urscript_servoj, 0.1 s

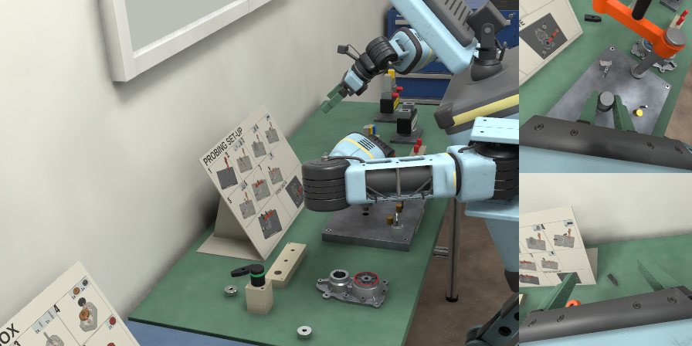R joints 123 67 -86 123 -117 68 54, 552 -288 251, 73 10 -68, 13 -99 0, 110. L joints 115 28 -103 129 -126 49 49, 389 -40 98, 26 -59 -77, -91 -41 0, 26. Torso joints 431. Base. Camera 2 1559 902, 36 -84 -41, -93 -36 -8
servoj([2.1457, 1.1698, -1.4983, 2.1542, -2.0462, 1.1910, 0.9457]) # right
rq_move(0) # right
servoj([2.0111, 0.4924, -1.7945, 2.2481, -2.1987, 0.8589, 0.8465]) # left
rq_move(195) # left
set_torso([0.431])
set_base([0.000, 0.000, 0.0000])

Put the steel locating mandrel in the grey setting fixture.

servoj([2.0066, 0.4946, -1.7951, 2.2493, -2.2056, 0.8589, 0.8485]) # left
rq_move(222) # left
set_base([0.000, 0.000, 0.0002])
